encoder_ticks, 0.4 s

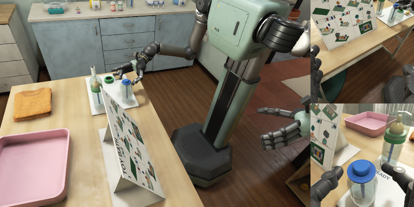R joints -5 11 8 116 -48 -27 114, 584 -147 954, 80 51 -31, 55 -83 3, 61, tips 0 -40 145, 23 96 135, 0 39 147, -23 103 129. L joints 98 133 -92 123 -53 42 142, 328 461 1107, 63 -60 -50, -70 -71 -2, 126, tips 0 76 145, 23 -74 147, 0 -74 147, -23 -74 147. Torso joints 768. Base. Camera 867 671 1569, -37 -64 -67, -89 45 6
1989,2168,2139,3371,1506,1742,3340,61,0,-40,145,23,96,135,0,39,147,-23,103,129,3167,3560,1002,3445,1449,2528,3660,126,0,76,145,23,-74,147,0,-74,147,-23,-74,147,768,0,0,2048

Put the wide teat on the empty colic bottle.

1972,2198,2174,3428,1466,1739,3411,62,0,-40,145,23,100,131,0,39,147,-23,102,129,3167,3561,1003,3446,1449,2528,3660,126,0,76,145,23,-74,147,0,-74,147,-23,-74,147,768,0,0,2048
